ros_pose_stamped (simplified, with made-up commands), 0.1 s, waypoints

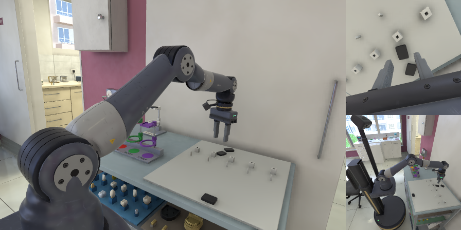R 698 -84 89, -1 0 -100, 35 94 0, 44. Base. Camera -121 -366 383, 81 53 -24, 55 -83 4
pose: {position: {x: 0.6975, y: -0.0844, z: 0.0892}, orientation: {x: -0.178, y: -0.984, z: 0.000, w: 0.004}}
gripper: {position: 0.0436}
base: {forward: 0.0000, left: 0.0000, turn_left: 0.000}

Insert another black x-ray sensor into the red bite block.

pose: {position: {x: 0.7024, y: -0.0930, z: 0.0622}, orientation: {x: -0.178, y: -0.984, z: 0.002, w: -0.001}}
base: {forward: 0.0001, left: 0.0005, turn_left: 0.000}
